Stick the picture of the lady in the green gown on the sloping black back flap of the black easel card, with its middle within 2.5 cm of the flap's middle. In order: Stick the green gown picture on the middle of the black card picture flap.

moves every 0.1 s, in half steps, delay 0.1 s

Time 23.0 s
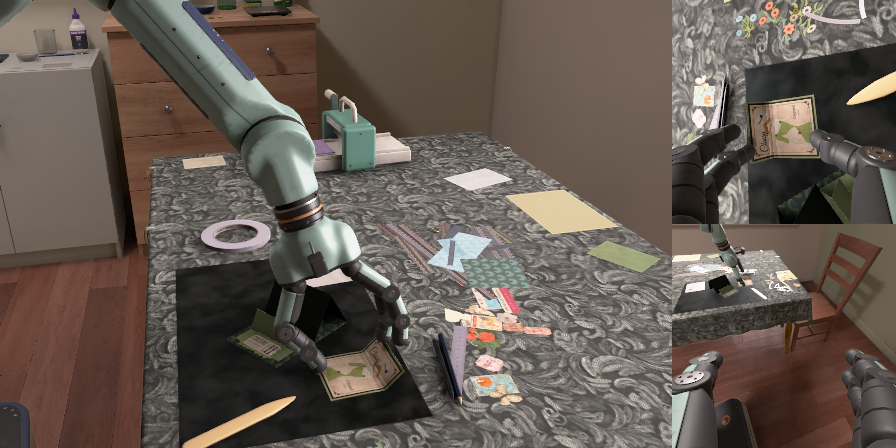C524 R333577388576565491488501401152t500408677i515590678m485590678e235460418 L503628439534593485408530476079t500543675i515434678m485450678e417501462

L490514496504498482500
L490514496504496484500
L490516496504496486500
L492516496502496488500
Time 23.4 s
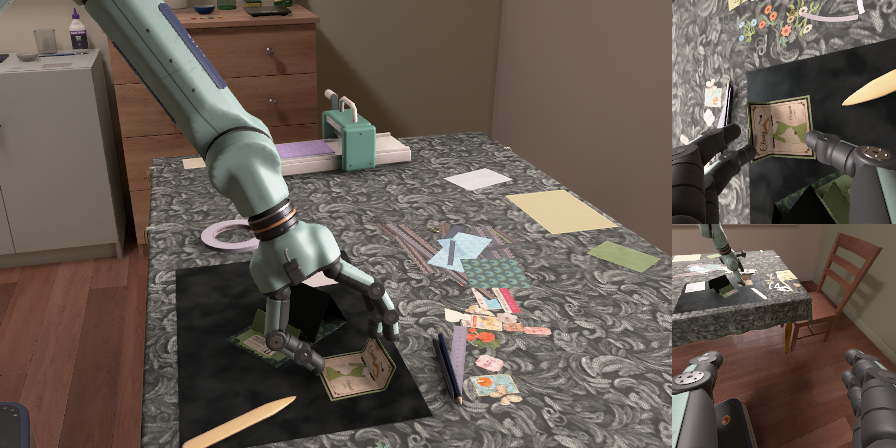C524 R333577388576565491488501401152t500408677i515590678m485590678e235460418 L500628438545589488412541477072t500537674i515434678m485452678e414498460

L494516498500496492500
L498516498500498496500
hold
hold
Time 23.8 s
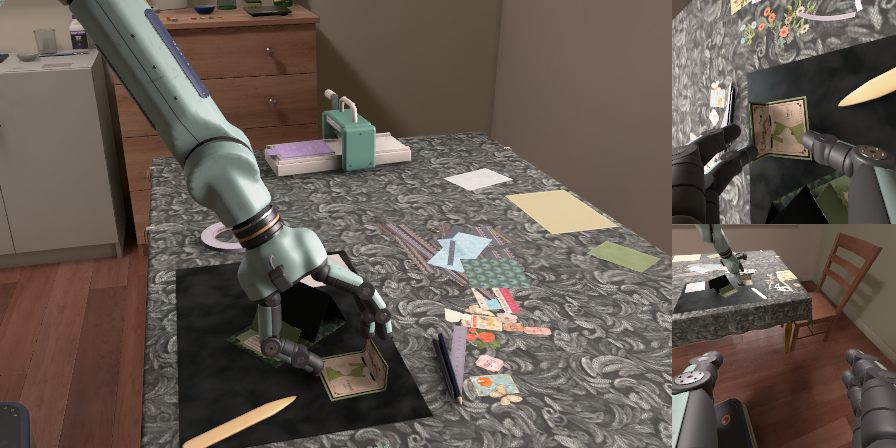C524 R333577388576565491488501401152t500408677i515590678m485590678e235460418 L499628438549587489414546477067t500533674i515434678m485454677e412498459

hold
L502520500504494506500
L502520496508490508500
L502518492512488510500
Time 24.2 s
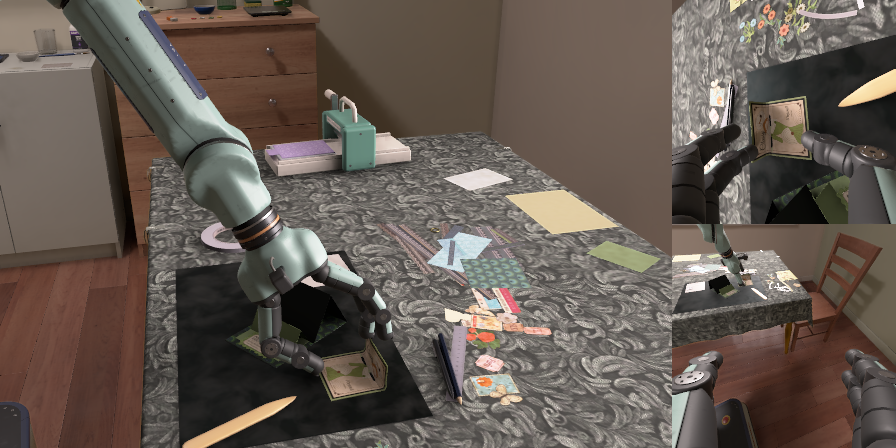C524 R333577388576565491488501401152t500408677i515590678m485590678e235460418 L499628437548587493414545476067t500533674i515434678m485454677e411498455

L502518492514486510500e460556408
L502518492516488510500e462564414
L502518494516490512500e472566432
L504518494516490514500e482568446
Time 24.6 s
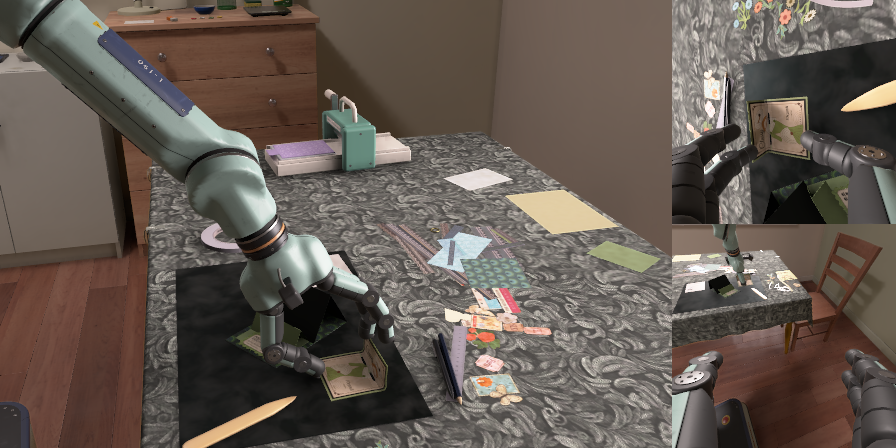C524 R333577388576565491488501401152t500408677i515590678m485590678e235460418 L499628436543590508414544475066t500532674i515434678m485454677e400511433

L504516494520490516500e492572456
L504516492524490518500
L504518492526490518500
L504518494526490518500
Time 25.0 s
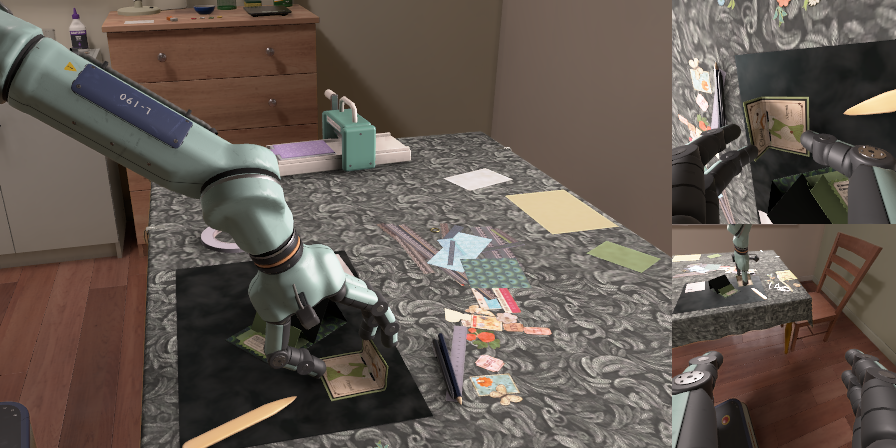C524 R333577388576565491488501401152t500408677i515590678m485590678e235460418 L500628436533590527412540475066t500532674i515434678m485455677e398526425

L506518494526490518500
L506518496526490518500
L506518496524492516500
L506518498518494514500
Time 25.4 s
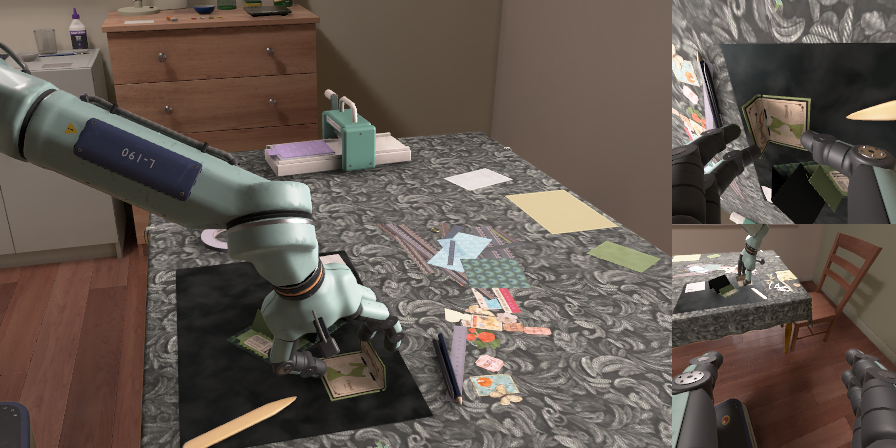C524 R333577388576565491488501401152t500408677i515590678m485590678e235460418 L500628435521585548410536475063t500532674i515434678m485460676e405543426

L504518498512496512500
hold
Lm500501501
Lm500499501
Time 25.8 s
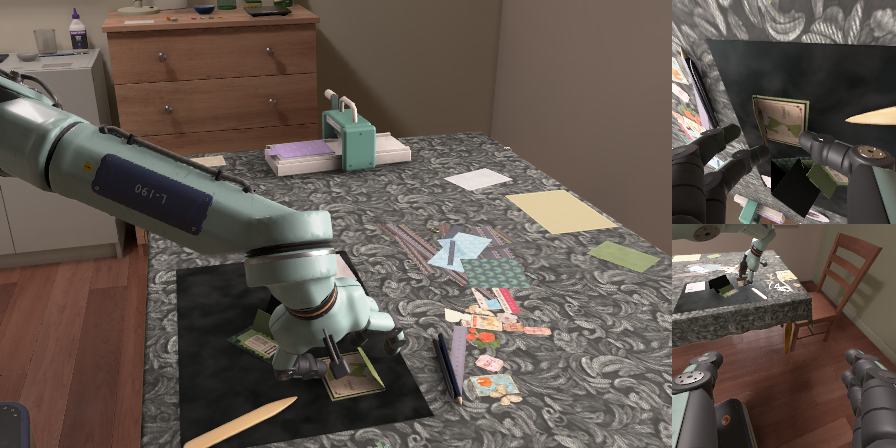C524 R333577388576565491488501401152t500408677i515590678m485590678e235460418 L500629434516583553409534475055t500530673i515434678m485471675e409550430

L504512502500500502500t500499500
Lm500498501
hold
L504510502i500510500m500490500
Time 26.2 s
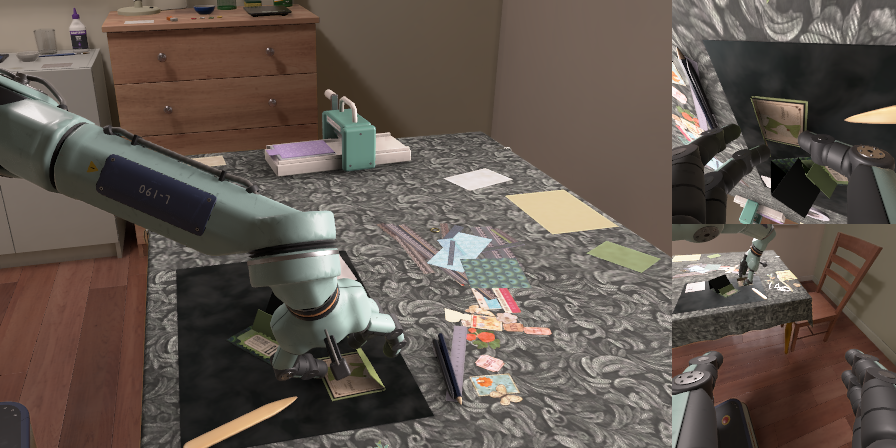C524 R333577388576565491488501401152t500408677i515590678m485590678e235460418 L500629434515583553409532476055t500529672i515434678m485471675e410550431

Li500515501m500489501
Li500515500m500488501
Li500512499m500487501
Li500507499m500487501
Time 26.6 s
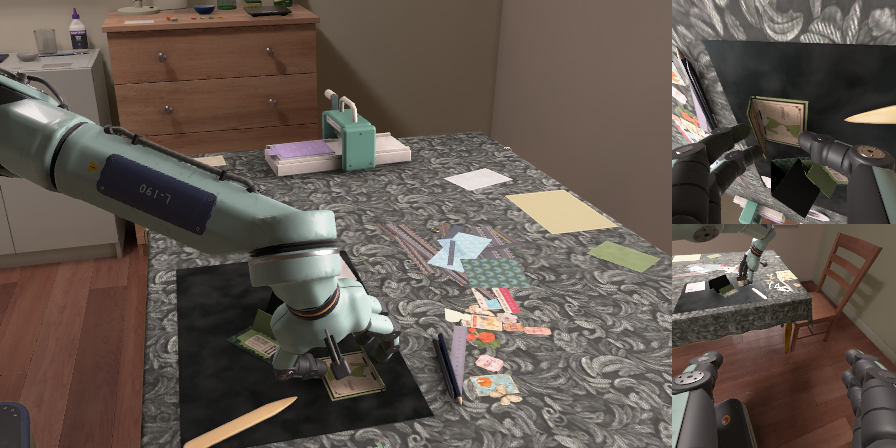C524 R333577388576565491488501401152t500408677i515590678m485590678e235460418 L500629434515583553409532476053t500529672i515449679m485460675e410550431

Lm500487500
Li500503500m500489499
Li500505500m500499499
Li500507500m500504499
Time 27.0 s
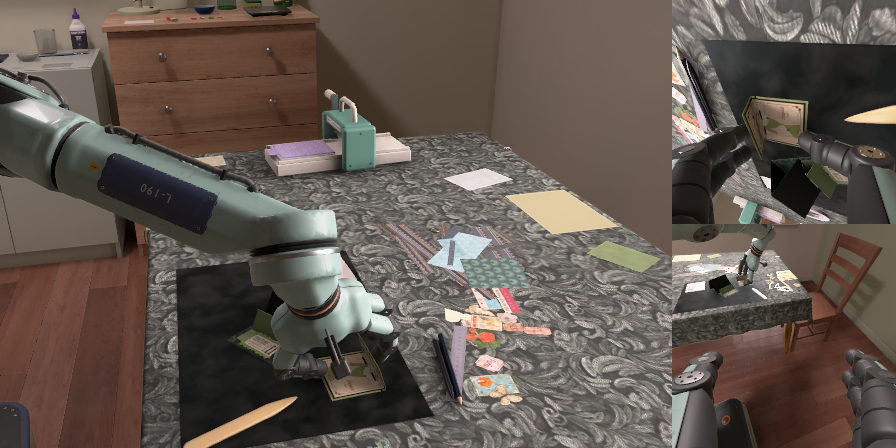C524 R333577388576565491488501401152t500408677i515590678m485590678e235460418 L500629434515583553408532475058t500529672i515453678m485445675e411550431

Li500507501m500506500
Lm500504500
Li500502501
L504510502500500498500i500498500
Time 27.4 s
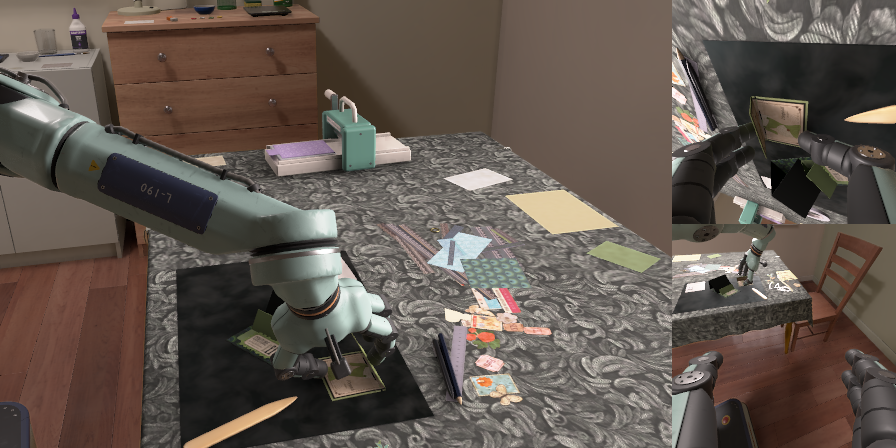C524 R333577388576565491488501401152t500408677i515590678m485590678e235460418 L500629434515584553408532476053t500529672i515458679m485451675e410550431

Li500494499m500501500
Li500491499
L504510502498500498500i500495499
L502506504492502496500i500503500
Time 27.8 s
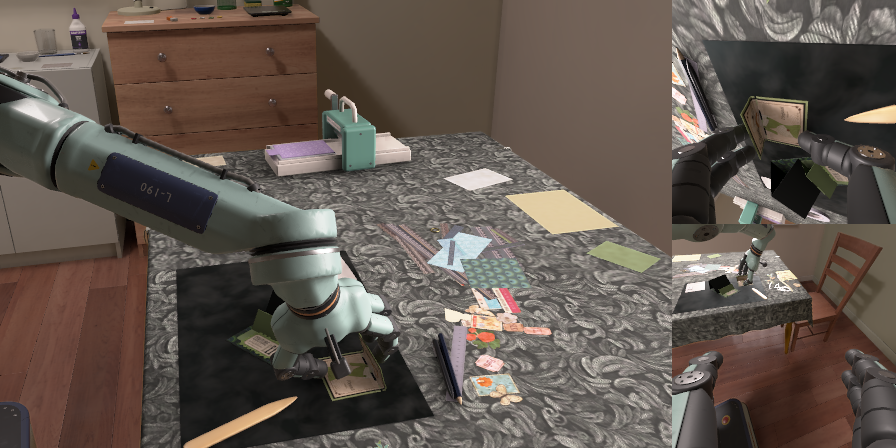C524 R333577388576565491488501401152t500408677i515590678m485590678e235460418 L500629435515584553408532476057t500529672i515449678m485451675e410550431

L502502506484506496500t500501500i500506501m500499500
L504500508474506500500
L508500510466506506500
L512502510464506508500m500501500
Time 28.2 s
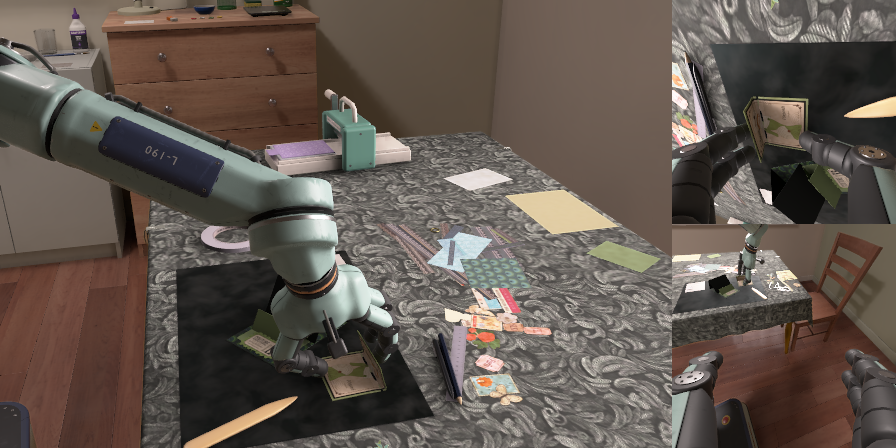C524 R333578388576565491488501401152t500408677i515590678m485590678e235460418 L501629435516592536407526474057t500531672i515453678m485450675e409536431

L512504512464506510500
L510508510466504510500m500502500
L510508510468502510500
L506508508474502508500i500503500m500502500
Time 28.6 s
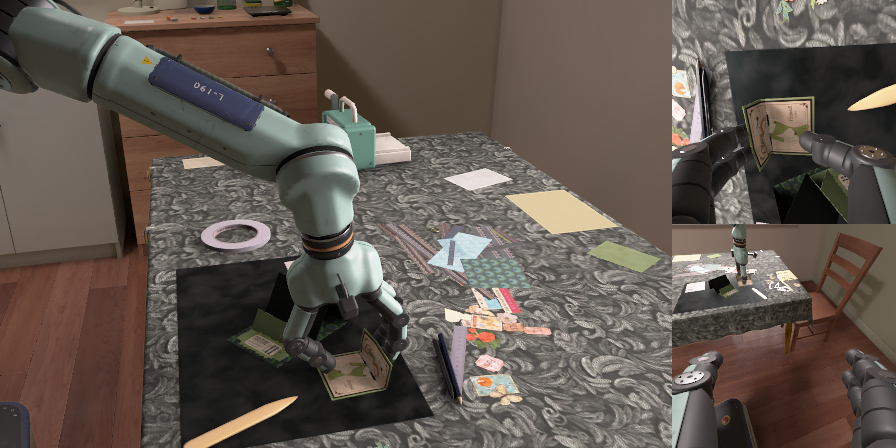C524 R333577388576565491488501401152t500408677i515590678m485590678e235460418 L504630437512599511405514473057t500530672i515452678m485451675e415526441

L502508506482502506500i500504500
L502504502490500504500m500502500
hold
Li500502500
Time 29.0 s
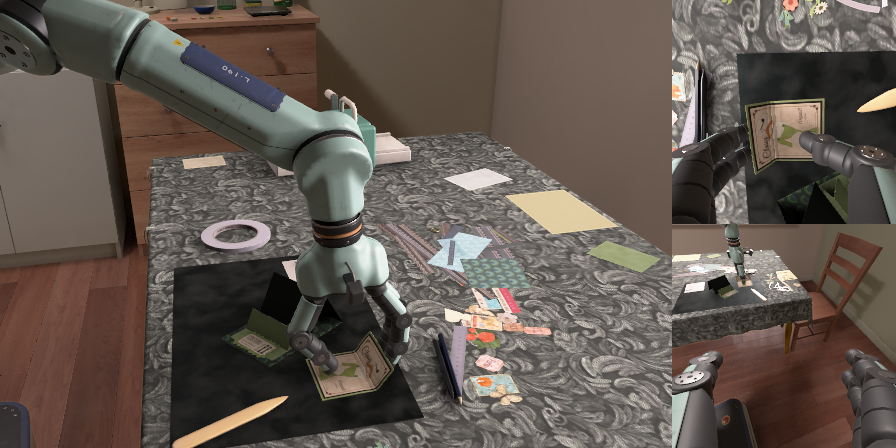C524 R333578388576565491488501401152t500408677i515590678m485590678e235460418 L504631438509600503404509472054t500530672i515456678m485452675e418524445

hold
L498498500t500501500i500499500m500499500
L496496500498500508500t500504501i500494501m500495500
L494494498496500514500t500512502i500492500m500494501
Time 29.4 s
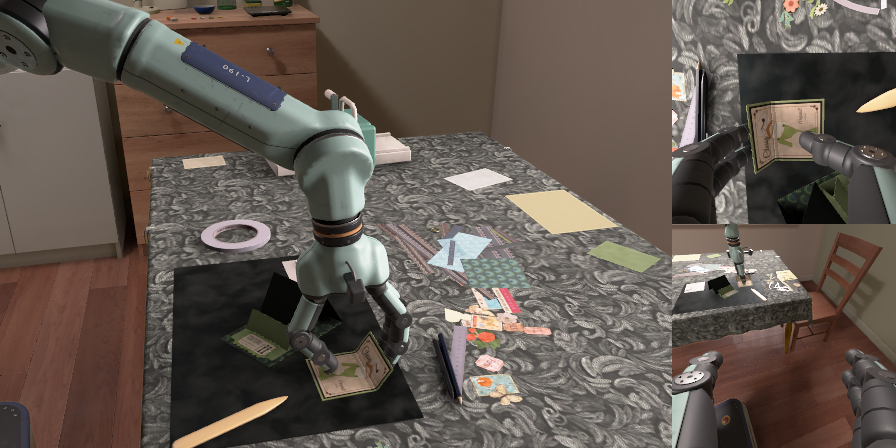C524 R333578388576565491488501401152t500408677i515590678m485590678e235460418 L504630437508600502404508472055t500531672i515455678m485452675e418524446

L498496500496500510500t500516503i500492500m500496502
L498498500498500504500t500513503i500494499
Lt500508502m500501502
hold
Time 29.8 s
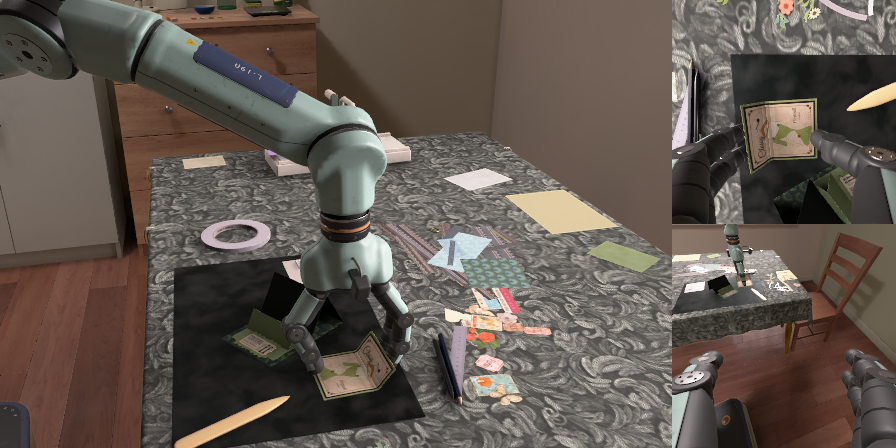C524 R333578388576565491488501401152t500408677i515590678m485590678e235460418 L503630437502600500404502472078t500547676i515447678m485447677e421526448

Lm500501501
Li500499499
Lt500501500i500500499
hold
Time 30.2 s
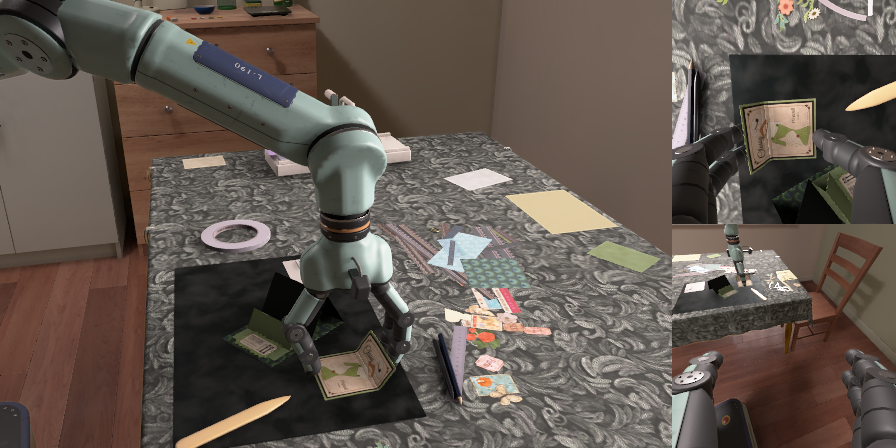C524 R333578388576565491488501401152t500408677i515590678m485590678e235460418 L503630437502600500404502472079t500549676i515447678m485447678e421526448

L500502498502500492500
L498506498504500486500
Li500501500
L500502500502500496500e490500488
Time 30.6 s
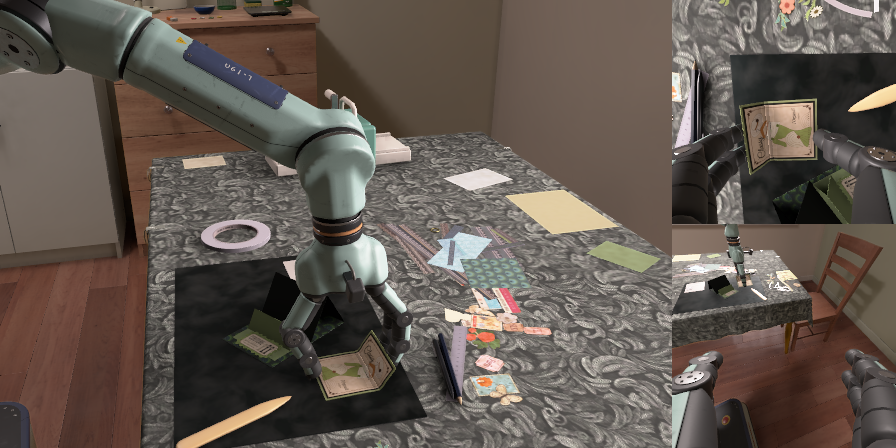C524 R333577388576565491488501401152t500408677i515590678m485590678e235460418 L503630437507600502404508472079t500549676i515448677m485447678e419524446

Li500501501m500501500
hold
Lt500498500m500502500
L498504500t500495501m500505500
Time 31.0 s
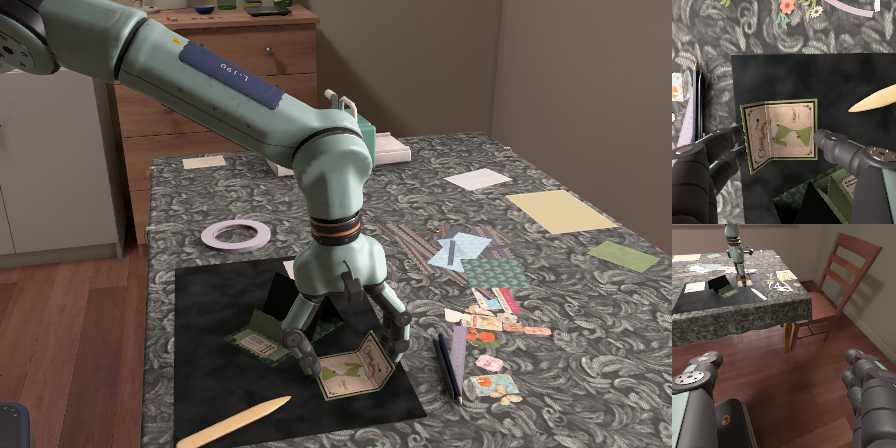C524 R333578388576565491488501401152t500408677i515590678m485590678e235460418 L503630437508600502404508472080t500550676i515448678m485448678e418524445

Lm500508500
L498506500t500495500i500500499m500501500
Lt500499500
Lt500495499i500504500m500504500
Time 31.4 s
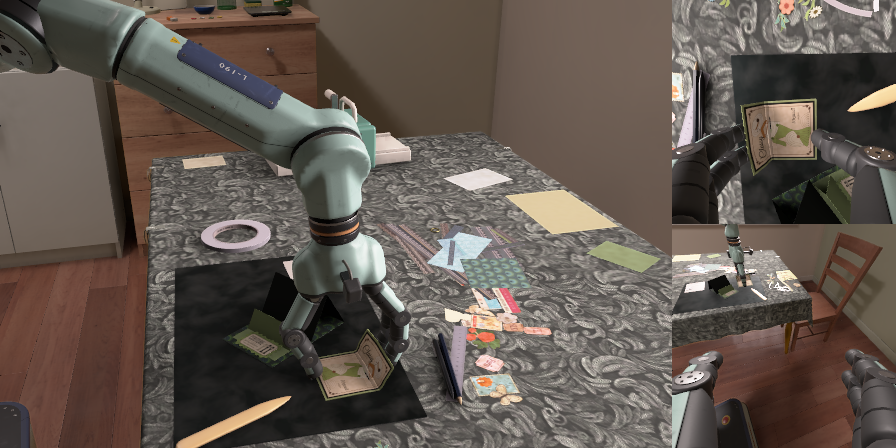C524 R333578388576565491488501401152t500408677i515590678m485590678e235460418 L503630437508600502404508472075t500546677i515448678m485449678e417523445

Lt500488498i500510499m500510499
L500504500502500496500t500480496i500516499m500517498
L498502500502500492500t500483496i500515498m500515498
L498500500504500486500t500490498i500505500m500506500
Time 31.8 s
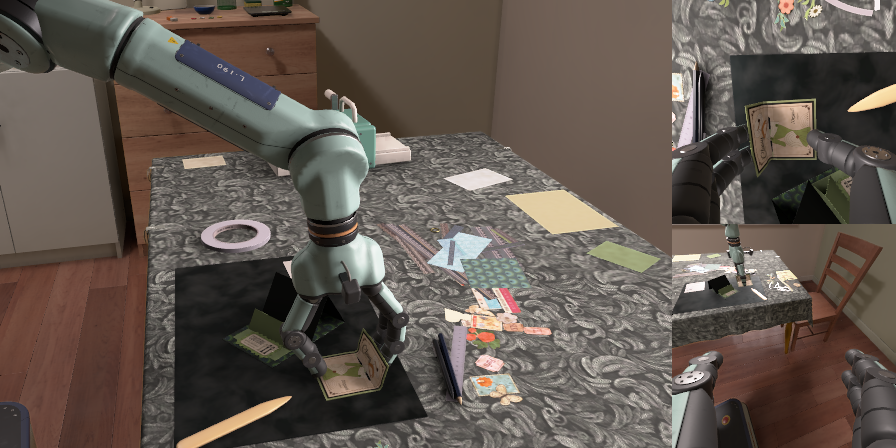C524 R333578388576565491488501401152t500408677i515590678m485590678e235460418 L503630437510599503404510472056t500538675i515459677m485460676e417523444

L496498500504500484500t500493500i500507500m500507500
L492492498504500482500t500514504i500496502m500495503
L492492498506500482500t500515503m500493502
L494496498504500488500i500495501m500491502
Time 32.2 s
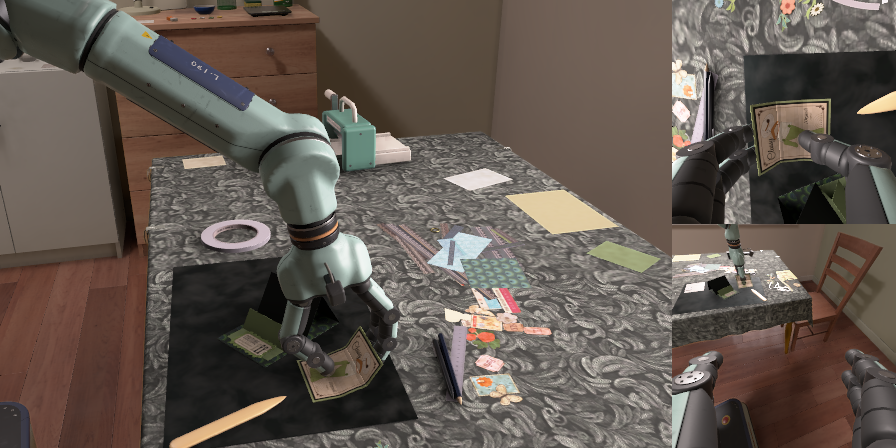C524 R333577388576565491488501401152t500408677i515590678m485590678e235460418 L502629437523597506407524473052t500536676i515461678m485461678e409517438

Lt500510501m500494501
Lt500509501m500494500
L500500500t500509502
Lt500510502
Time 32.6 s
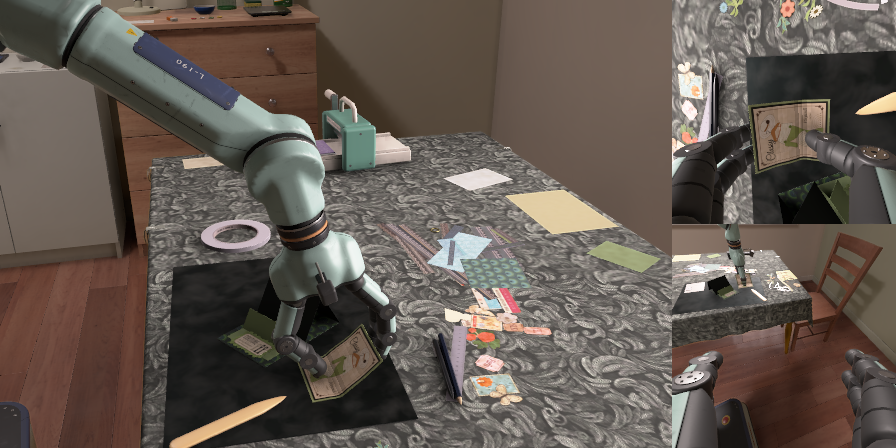C524 R333578388576565491488501401152t500408677i515590678m485590678e235460418 L502628437525597507407526473059t500541676i515459678m485459679e408516438

hold
Lt500508501m500496500
Lm500502500
hold
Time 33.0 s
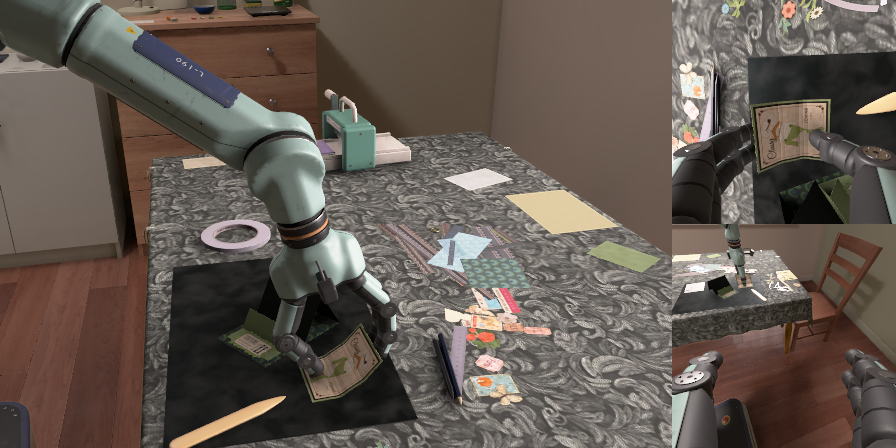C524 R333578388576565491488501401152t500408677i515590678m485590678e235460418 L502628437525597507407526473065t500545677i515459678m485456678e408516438

L500504500498500506500t500504501m500503500
L500500500496500514500
L502498502496500514500
Lt500498500
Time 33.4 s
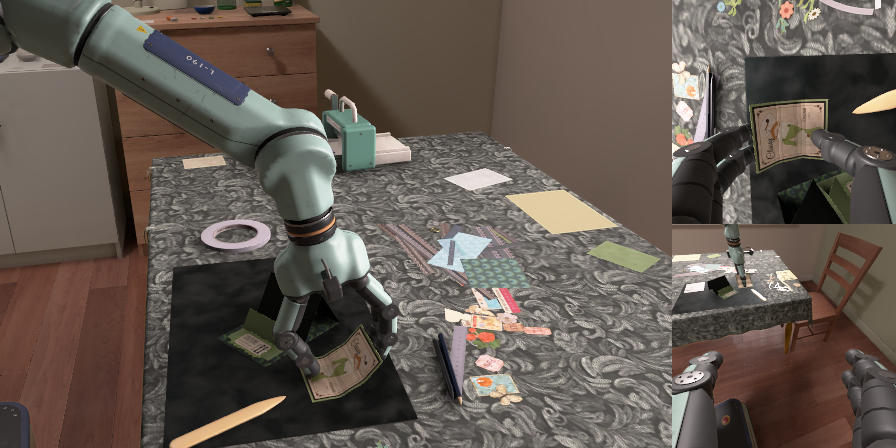C524 R334578388576565491488501401152t500408677i515590678m485590678e235460418 L502628437519598505406520473067t500548678i515459678m485458679e410517440

Lt500496499
Lt500495499
hold
Lt500517500
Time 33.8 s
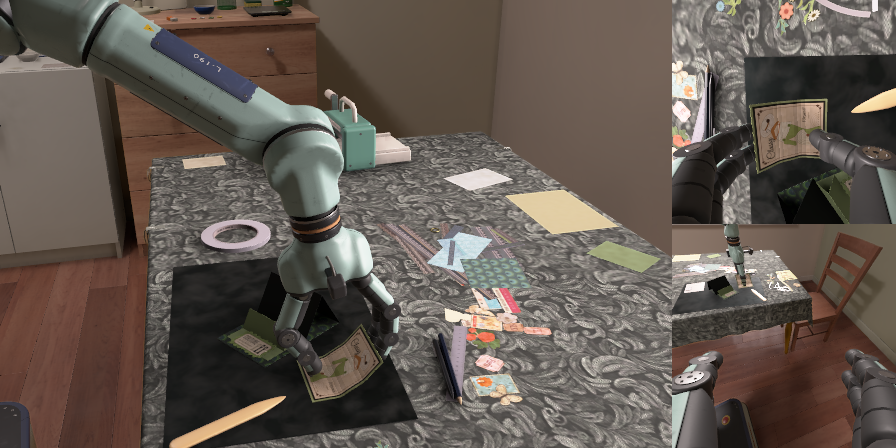C524 R333578388576565491488501401152t500408677i515590678m485590678e235460418 L502628437517598505406518473063t500544677i515459678m485458679e412518441

hold
hold
Lt500506499
hold
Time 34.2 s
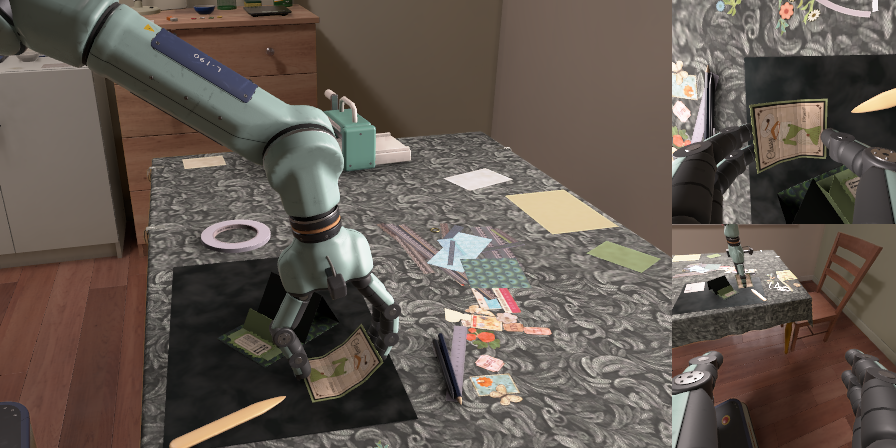C524 R333578388576565491488501401152t500408677i515590678m485590678e235460418 L502628437517598505406518473080t500561677i515459678m485458679e412518441

hold
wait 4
L498504500502502496500
L498510500502502494500
hold
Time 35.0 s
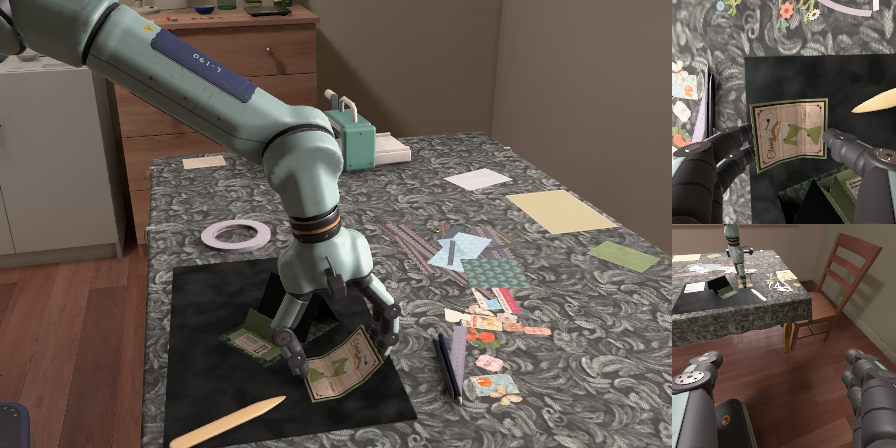C524 R333578388576565491488501401152t500408677i515590678m485590678e235460418 L502628437519598505406520473081t500562676i515459678m485458679e411517440

hold
Lt500500501
Lt500501502
Lt500485501
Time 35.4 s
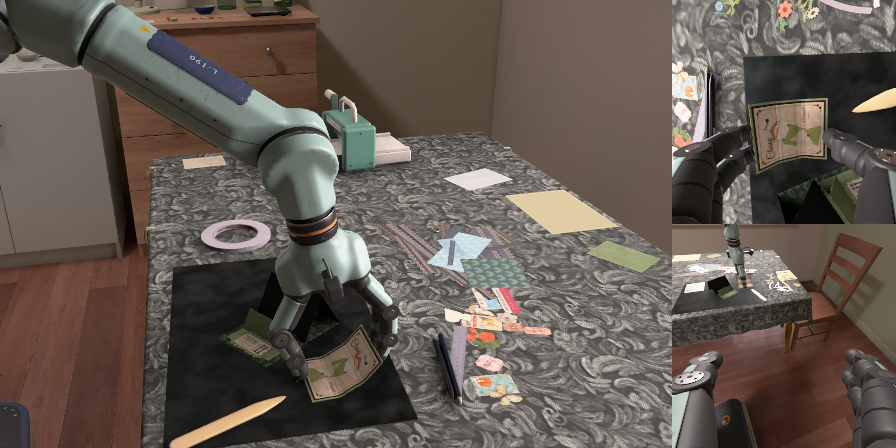C524 R333578388576565491488501401152t500408677i515590678m485590678e235460418 L502628437519598505406520473081t500562676i515459678m485458679e411517440

Lt500480500
L500508500
Lt500488500
Lt500492500
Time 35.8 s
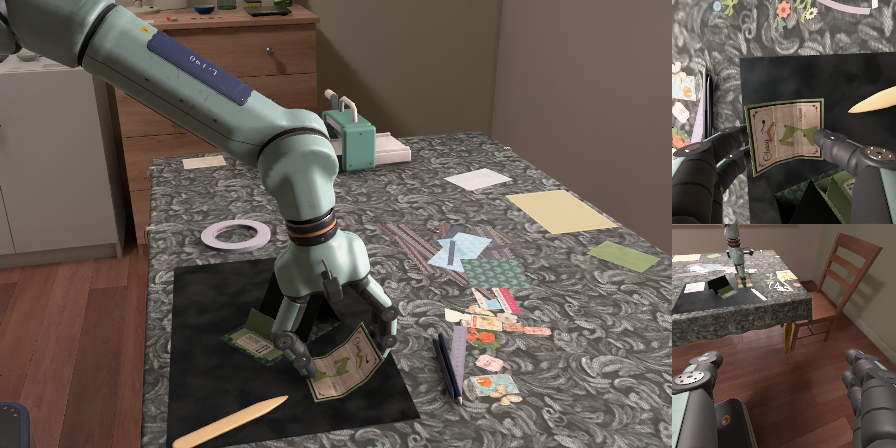C524 R333578388576565491488501401152t500408677i515590678m485590678e235460418 L501629437519598505406519473066t500547677i515459678m485458679e411517440

hold
Lt500495499
hold
hold
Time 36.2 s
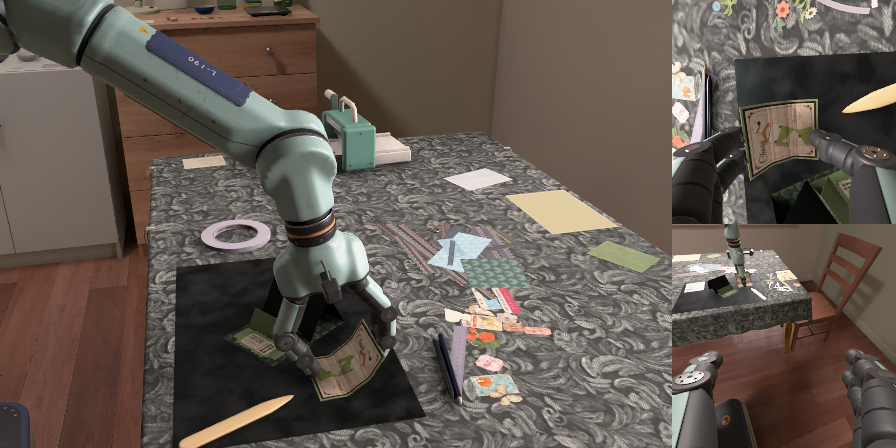C524 R333578388576565491488501401152t500408677i515590678m485590678e235460418 L501629437519598505406520474062t500543677i515459678m485458679e411517440

hold
hold
L500502500502500496500
L498504500502498492500
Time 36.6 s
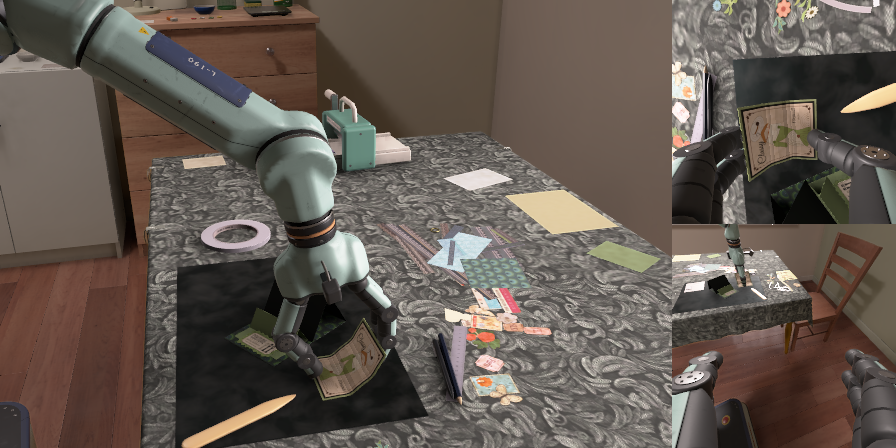C524 R333578388576565491488501401152t500408677i515590678m485590678e235460418 L502629437520598505406520473061t500542677i515459678m485458679e410517440

L496504498504498488500
L496502498506500484500
L494500498506500480500
L494500498506500478500
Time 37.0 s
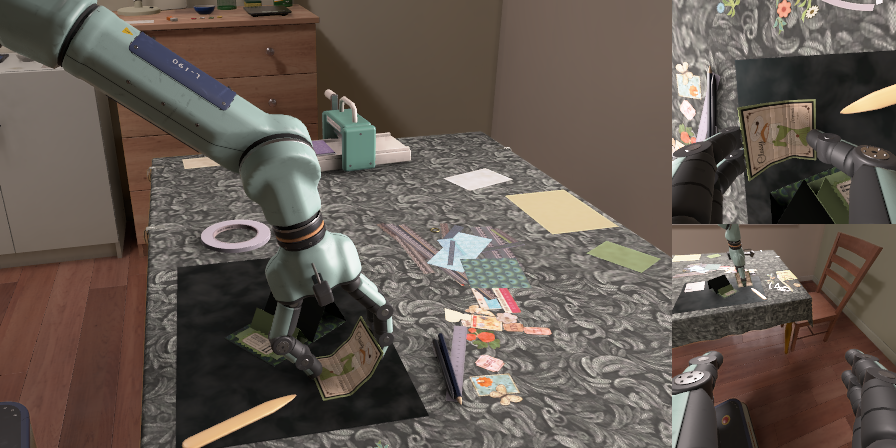C524 R333577388576565491488501401152t500408677i515590678m485590678e235460418 L501628436526596508408527473060t500541676i515459678m485458679e407516437

L494500498506500478500
L494500498506500478500
L494502498506500480500
L494502498506500480500
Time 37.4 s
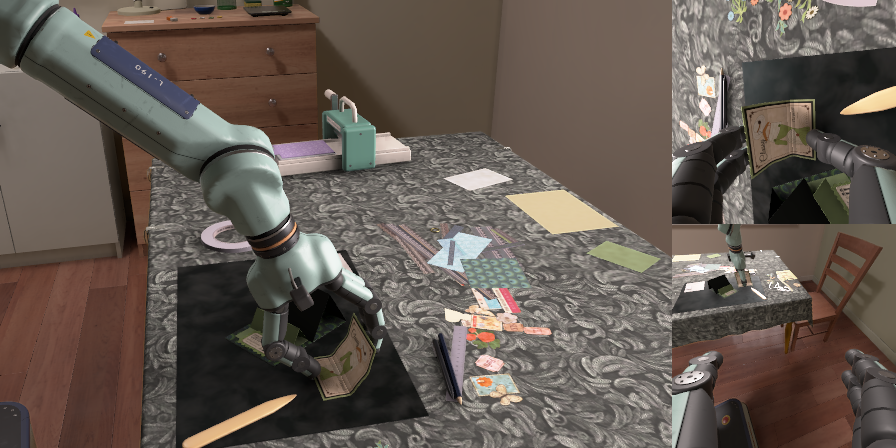C524 R333578388576565491488501401152t500408677i515590678m485590678e235460418 L499627436541590511413543475059t500540676i515459678m485458679e397513430

L496500498506500484500
L498500500504500490500
L500496500
L502492500500500500500
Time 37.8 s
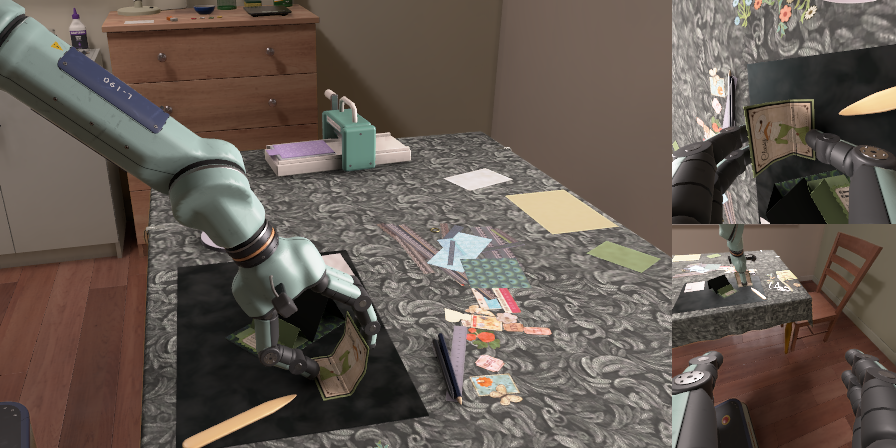C524 R333578388576565491488501401152t500408677i515590678m485590678e235460418 L498626436548586514417550477059t500540676i515459678m485458679e393513427

L502488500498500504500
L500488500498500506500
L498494500498500506500
hold
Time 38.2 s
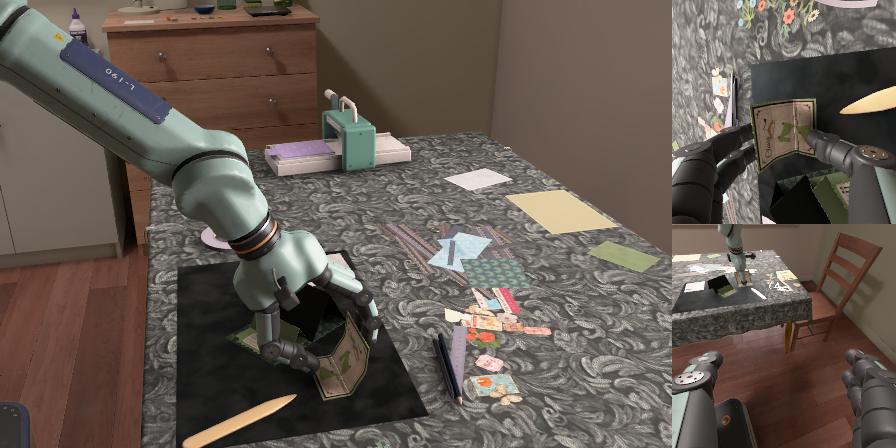C524 R333577388576565491488501401152t500408677i515590678m485590678e235460418 L498624436546588513415548476059t500540676i515459678m485458679e394512428

hold
L504496502500500502500t500499500i500502500m500502500
L508496502500500504500t500495500i500505500m500506500
L510496502498500508500i500505500
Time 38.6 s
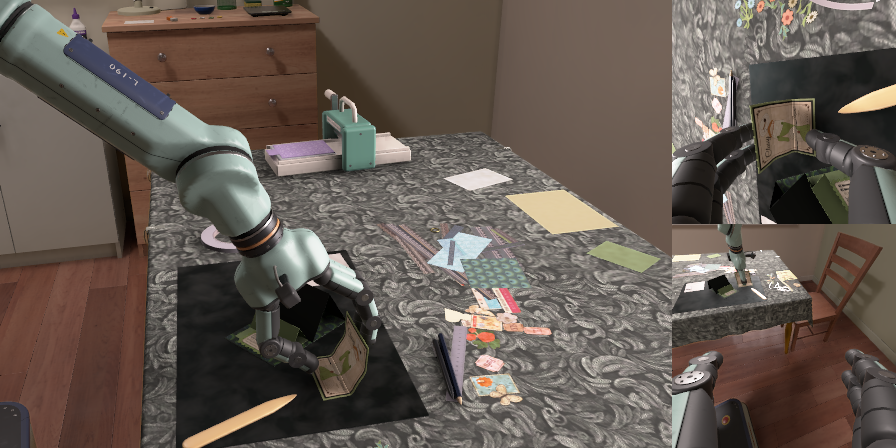C524 R333578388576565491488501401152t500408677i515590678m485590678e235460418 L499624436544589513415546476058t500539676i515459678m485459679e395512429

L506496500496500510500t500495500i500506499m500506499
L504494498496500514500t500495500i500506499m500506499
L502496498496500516500t500495500i500505500m500506500
L504494500494500518500t500495500i500504500m500505500
